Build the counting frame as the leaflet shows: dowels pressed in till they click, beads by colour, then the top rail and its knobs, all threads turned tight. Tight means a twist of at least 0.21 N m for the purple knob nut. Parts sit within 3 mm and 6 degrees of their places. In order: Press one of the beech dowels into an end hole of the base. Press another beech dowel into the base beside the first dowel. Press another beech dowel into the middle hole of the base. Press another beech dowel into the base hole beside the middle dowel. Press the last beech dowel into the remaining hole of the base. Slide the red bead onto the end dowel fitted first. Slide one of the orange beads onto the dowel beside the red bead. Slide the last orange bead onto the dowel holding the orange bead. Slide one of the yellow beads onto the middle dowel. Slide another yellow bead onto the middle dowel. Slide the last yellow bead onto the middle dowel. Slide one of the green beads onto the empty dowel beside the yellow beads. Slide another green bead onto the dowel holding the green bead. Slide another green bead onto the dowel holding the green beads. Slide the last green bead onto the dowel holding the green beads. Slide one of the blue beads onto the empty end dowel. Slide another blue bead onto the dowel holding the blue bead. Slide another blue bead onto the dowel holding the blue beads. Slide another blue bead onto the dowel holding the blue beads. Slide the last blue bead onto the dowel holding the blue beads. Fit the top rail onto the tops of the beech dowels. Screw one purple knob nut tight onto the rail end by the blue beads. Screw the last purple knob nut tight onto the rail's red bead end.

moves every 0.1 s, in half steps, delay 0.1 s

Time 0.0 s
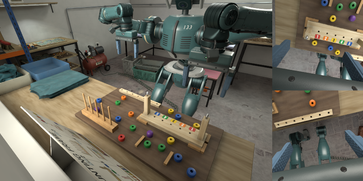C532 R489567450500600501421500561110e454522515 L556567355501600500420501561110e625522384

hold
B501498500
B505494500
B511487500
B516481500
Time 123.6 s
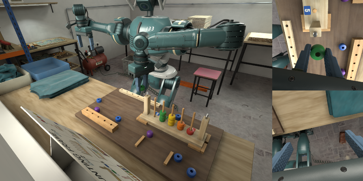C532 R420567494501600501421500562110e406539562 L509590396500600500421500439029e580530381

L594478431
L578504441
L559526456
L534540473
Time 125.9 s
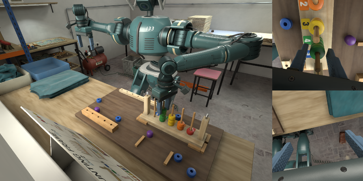C532 R420567494501600501421500562110e406539562 L531610380501600499421500439039e604542389

hold
L502482501500500500507
L502460501
L507432502500498500500
L514416505500496500500
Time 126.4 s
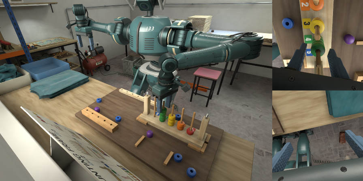C532 R420567494501600501421500562110e406539562 L531605381500600499421500439046e606540390

L525428510500492500500
L535456516500488500500
L549496521502482500500
L558532525502478500500
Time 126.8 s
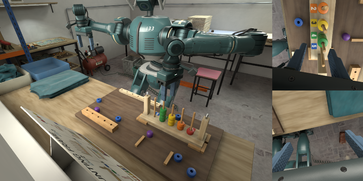C532 R420567494501600501421500562110e406539562 L537592383500600499425499433046e613541395

L560568526500478500500
L556590525500480500500
L542600520500484500500
L528598512500490500500
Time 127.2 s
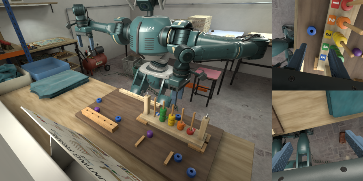C532 R420567494501600501421500562110e406539562 L549607389500600500437500423046e623548405

L514578505
L504552501500498500500
L500526502
hold
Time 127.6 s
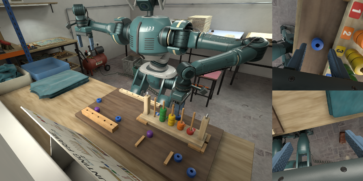C532 R420567494501600501421500562110e406539562 L552622390500600500439500421046e623549405

hold
hold
L500514498
L500528498
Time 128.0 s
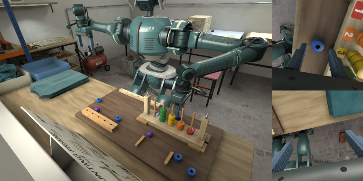C532 R420567494501600501421500562110e406539562 L552623390500600500439500421046e623549405

L500532498
L500528500500500500491
L502518500
L500510500
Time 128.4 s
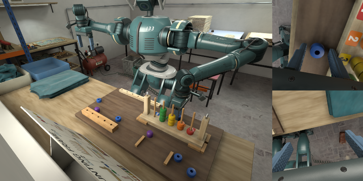C532 R420567494501600501421500562110e406539562 L552629390500600500439500421046e622549403

L500504500
hold
hold
L500500500500500500488
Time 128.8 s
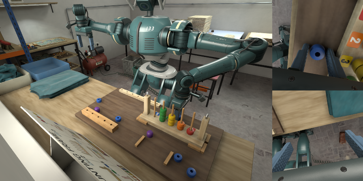C532 R420567494501600501421500562110e406539562 L552630390500600500439500421037e622549403

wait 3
L500500500500500500495
hold
hold
L500480500
L500454500
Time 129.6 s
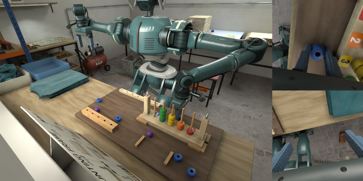C532 R420567494501600501421500562110e406539562 L552630390500600500439500421028e622549403

L496422499
L491398498
L479386499
L467388498
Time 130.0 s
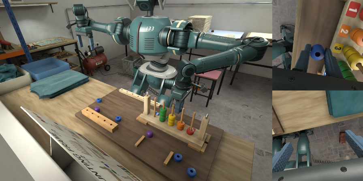C532 R420567494501600501421500562110e406539562 L551611390500600500439500421028e623548405

Re502500500 L445408495e450464451
L426436494
L407466493
L399490493
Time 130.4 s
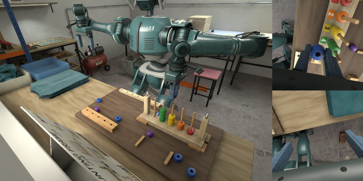C532 R420567494501600501421500562110e406539562 L540595388500600500439500421028e615542396

L416498495
L443500496
L472500497e475486490
hold
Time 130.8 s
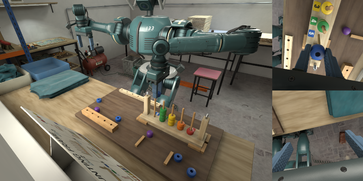C532 R420567494501600501421500562110e406539562 L522593387500600500439500421028e597535386

L498500500
hold
L500502500
L502508500
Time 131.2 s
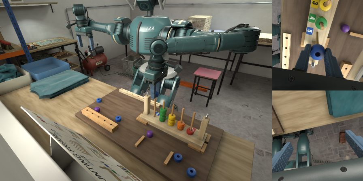C532 R420567494501600501421500562110e406539562 L522594387500600500439500420028e597534386

L502516500
L500524502
L500530500
L500538500
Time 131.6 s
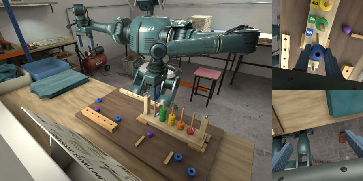C532 R420567494501600501421500562110e406539562 L522598387500600500439500420028e597536386

L500544500
L500556502
L500562502
L500558500
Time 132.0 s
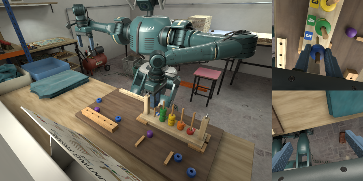C532 R420567494501600501421500562110e406539562 L522608387500600500439500421028e596539385

L500548500500500500511
L502528500
hold
hold
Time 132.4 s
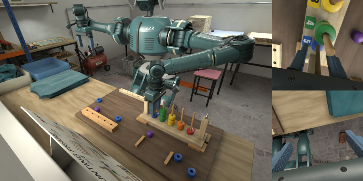C532 R420567494501600501421500562110e406539562 L522616387500600500439500421039e595542384

hold
hold
L500480500500500500507
L500458500e501478504
L500428498
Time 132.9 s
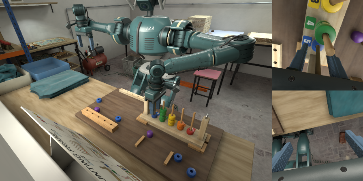C532 R420567494501600501421500562110e406539562 L522615387500600500439500421045e595542384

L502406493
L506402482
L511414468500498498500
L514448451500496498500
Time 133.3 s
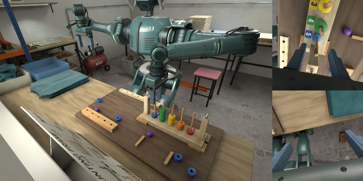C532 R420567494501600501421500562110e406539562 L523595385500600500439500420046e598535387

L519484435500496500500
L525520419502494500500
L528546406500494500500
L530562399500492500500e500512498
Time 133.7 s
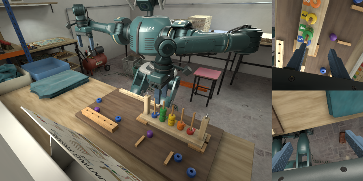C532 R420567494501600501421500562110e406539562 L528593370501600501443501418046e601538387

L530564398500492500500e495512495
L530564398498494500500e483514490
L530568399498494499500
L526570407498494499500
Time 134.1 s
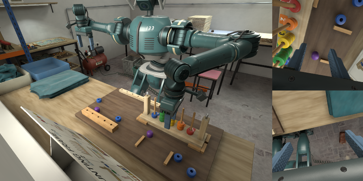C532 R420567494501600501421500562110e406539562 L535607348501600501447501415046e597540385

L522572422498494500500
L514562449
L506546476498498500500
L500524492
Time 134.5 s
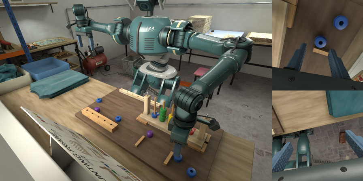C532 R420567494501600501421500562110e406539562 L539620335501600500450501414046e592545383

hold
hold
hold
L500514500
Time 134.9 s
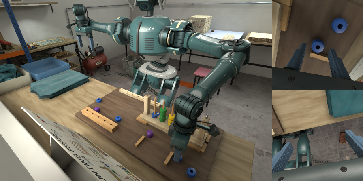C532 R420567494501600501421500562110e406539562 L539622334501600500450500413046e591545383

L500528500
L500534500
L500530500500500500491
L500520500
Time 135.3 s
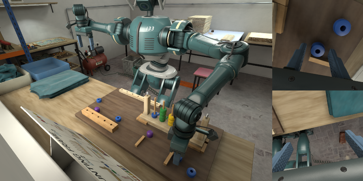C532 R420567494501600501421500562110e406539562 L539628334501600500450500414046e591547382

L500510500
hold
hold
L500500500500500500488
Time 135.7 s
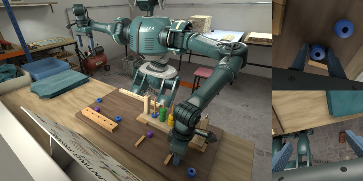C532 R420567494501600501421500562110e406539562 L539630334501600500450500414037e590548382

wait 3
L500500500500500500495
hold
hold
L499480502
L498456507
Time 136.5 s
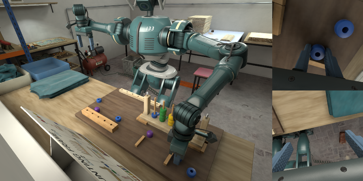C532 R420567494501600501421500562110e406539562 L539630334501600500450500414028e590548382

L491430529500502500500
L483414554500504500500
L477412578500506500500
L472418594502506500500e529470515
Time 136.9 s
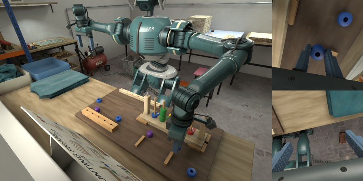C532 R420567494501600501421500562110e406539562 L536614342501600499448500414028e597542385

L469426605502508500500
L468430609502508500500
L466438612502508500500
L466444612502508500500
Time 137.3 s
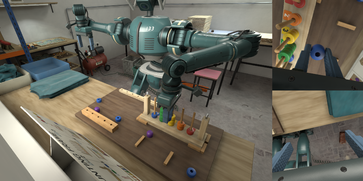C532 R420567494501600501421500562110e406539562 L529598364501600499444500417028e600538387

L469458605502508500500
L472476592502506500500e482478494
L479500565
L488518536502502500500
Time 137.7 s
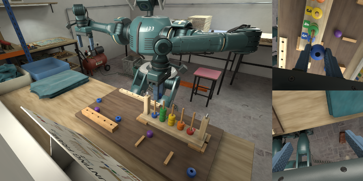C532 R420567494501600501421500562110e406539562 L523591382501600499440500420028e598535387

L495518514
hold
hold
hold
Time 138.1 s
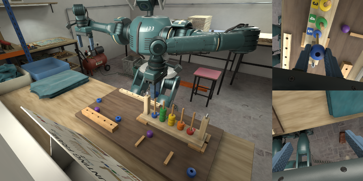C532 R420567494501600501421500562110e406539562 L522593387501600500439500421028e596534386

L500510500
L500518500500500502500
L500526500
L500528500
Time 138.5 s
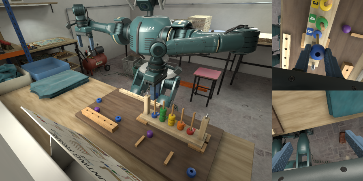C532 R420567494501600501421500562110e406539562 L522597387500600500439500421028e597536386

L500536502
L500546500
L500556500
L500562500
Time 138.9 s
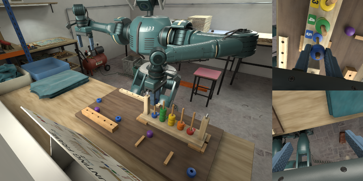C532 R420567494501600501421500562110e406539562 L522605387500600500439500421028e596538385

L500558500
L502548500500500500511
L500526500
L500508500
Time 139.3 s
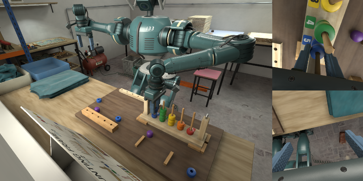C532 R420567494501600501421500562110e406539562 L522616387500600500439500421039e595542384

L500500500
hold
hold
L500480500500500500507e500486502
L498454500500498500500
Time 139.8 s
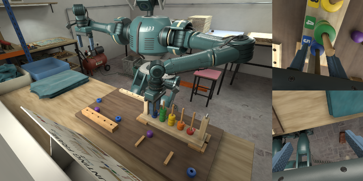C532 R420567494501600501421500562110e406539562 L522615387500600500439500421043e595541384

L494422500500496500500
L487400499500490500500
L475400500500482498500
L461418502500474498500
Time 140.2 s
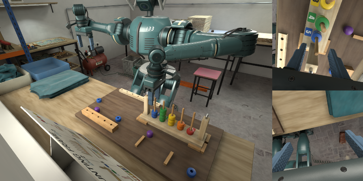C532 R420567494501600501421500562110e406539562 L519596387500600500445500416046e594535385

L447450501500466500500e443466488
L436478502500458500500e433470486
L426510502500450500500e422482485
L420534502500446500500
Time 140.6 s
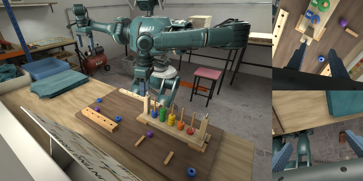C532 R420567494501600501421500562110e406539562 L506590387501600500473500404046e580529382

L418550500500446500500
L418556500500446502500
L422564501500448502500
L426572502498450500500
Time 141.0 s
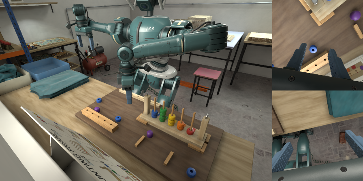C532 R420567494501600501421500562110e406539562 L489602387501600500512500401046e562532380

L436582502498456500500
L449584501500464502500
L469572500500478502500
L485554500e480520503
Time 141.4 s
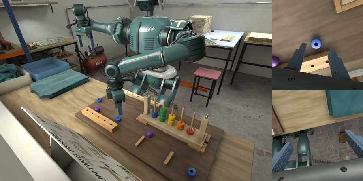C532 R420567494501600501421500562110e406539562 L478617388501600500536500407046e550538380

L496528499499498502500
hold
L500500500500500500500
hold
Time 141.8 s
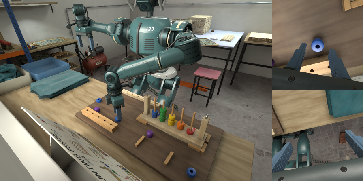C532 R420567494500600501421500562110e406540562 L477622387500600499538499408046e547541380

L500500500
L500502500
L500514500
L500528500
